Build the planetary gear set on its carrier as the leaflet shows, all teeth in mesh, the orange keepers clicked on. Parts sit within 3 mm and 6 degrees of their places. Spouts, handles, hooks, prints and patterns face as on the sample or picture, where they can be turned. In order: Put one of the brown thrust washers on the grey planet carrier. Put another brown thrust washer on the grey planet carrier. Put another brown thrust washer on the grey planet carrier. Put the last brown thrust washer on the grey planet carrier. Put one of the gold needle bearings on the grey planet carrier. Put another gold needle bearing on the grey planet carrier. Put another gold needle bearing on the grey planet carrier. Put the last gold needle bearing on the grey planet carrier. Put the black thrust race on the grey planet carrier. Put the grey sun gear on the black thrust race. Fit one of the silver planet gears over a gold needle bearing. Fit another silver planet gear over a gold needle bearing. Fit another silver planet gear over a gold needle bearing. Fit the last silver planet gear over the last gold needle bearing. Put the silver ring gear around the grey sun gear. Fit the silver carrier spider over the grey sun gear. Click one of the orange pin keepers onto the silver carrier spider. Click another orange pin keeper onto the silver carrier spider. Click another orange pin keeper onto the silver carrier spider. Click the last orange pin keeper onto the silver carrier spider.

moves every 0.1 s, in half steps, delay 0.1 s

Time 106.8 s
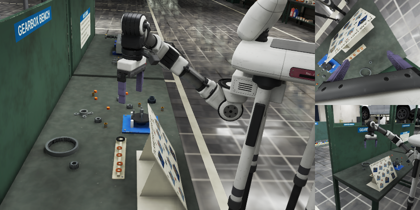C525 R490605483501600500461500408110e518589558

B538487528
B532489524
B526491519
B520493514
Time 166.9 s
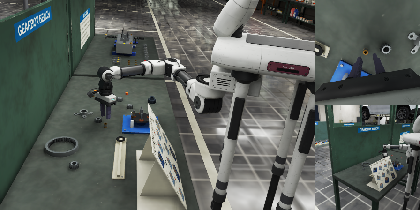C525 R453689608501600499425501567031e534628646

hold
hold
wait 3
R502514496
R504530492
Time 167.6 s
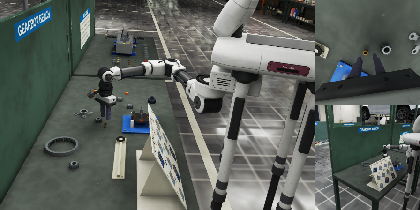C525 R453690608501600499425501567031e534628646

R503548490500498500500
R501554492
R501546494
R500532497
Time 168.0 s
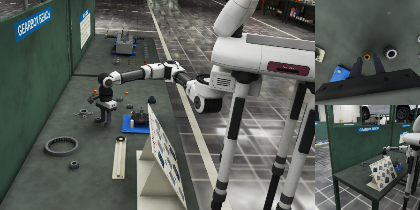C525 R453698607501600499425501566031e534632646

R500518500
R500512500
hold
hold
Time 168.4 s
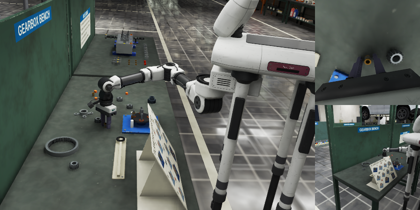C525 R453702606501600499425501566031e533634646

hold
R500506500500500500480
hold
hold
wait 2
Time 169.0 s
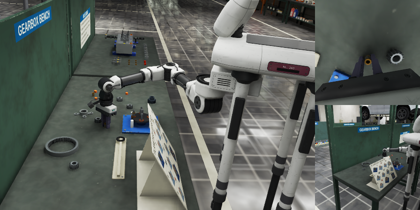C525 R453702606501600500425501566017e533634646

hold
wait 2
R500488500
R501466502
R504432502
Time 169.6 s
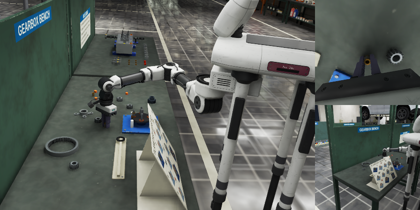C525 R453701606501600500425501566017e533634646

R511408502
R528400501
R550408500
R576428501
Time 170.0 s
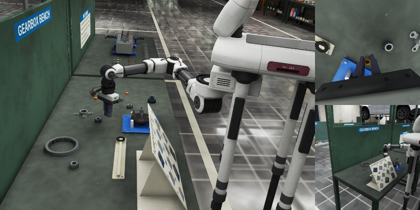C525 R457684607500600500425500566017e537626647

R591450502
R603474501
R607488500e597500523
R610498501
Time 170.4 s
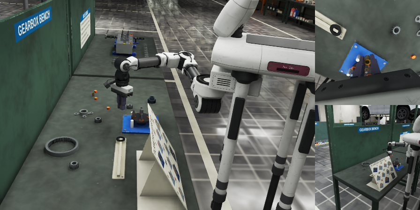C525 R475675607500600500425500566017e552619650

R607502503
R593506501
R573508501
R544514500
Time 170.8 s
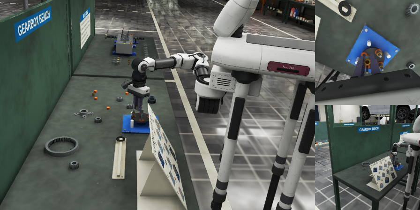C525 R495675607500600500425500566017e571620653

R520518500
R506516501
R501512502
R500506500
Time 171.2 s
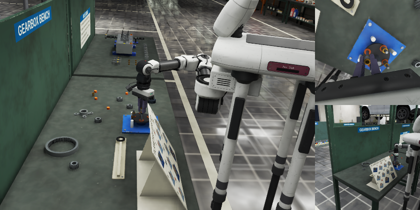C525 R499678607501600500425501566017e577622653

hold
hold
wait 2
R500506500
R501512502
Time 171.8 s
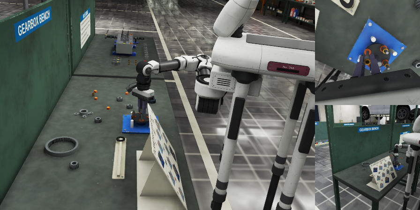C525 R499679607501600500425501566017e577622653

R500520500
R500526500
R502538499
R502546499
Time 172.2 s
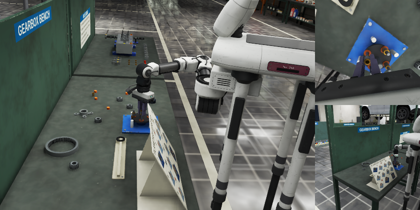C525 R499682607501600500425501566017e576624654

R500538500
R500522500
R500508500
hold
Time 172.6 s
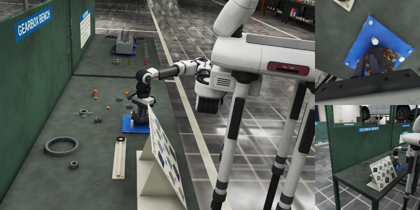C525 R499689607501600500425501566017e576627654

hold
hold
R500500500500500500510
R500500500500500500506
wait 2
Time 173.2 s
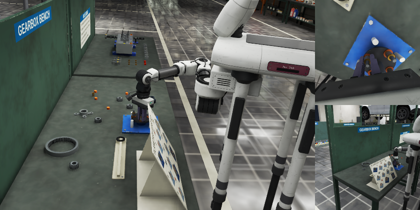C525 R499690607501600500425501566018e576627654

hold
hold
R500492500
R500476500
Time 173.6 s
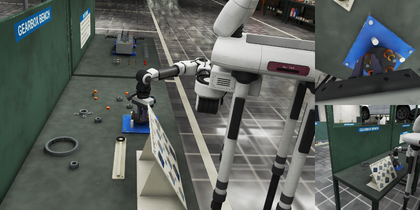C525 R500690607501600500425501566023e576627654

R500454500
R500434500
R500432500
R500448500
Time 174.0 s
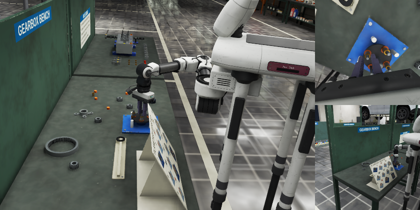C525 R499680607501600500425501566023e577623654

R500470500
R500488500
hold
hold
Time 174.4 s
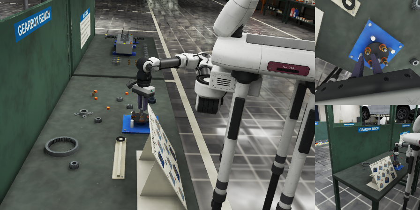C525 R500674607501600500425501566023e577620653

hold
B500498500
B501494500
B502488500
R500500503 B502483500
B503478500
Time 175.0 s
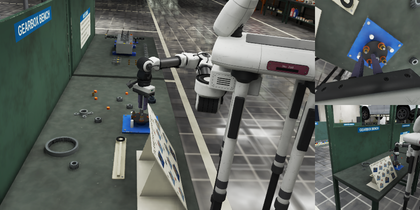C525 R500674610501600500425501566023e577620655

B504474500
B505470499
B505467499
B505463500
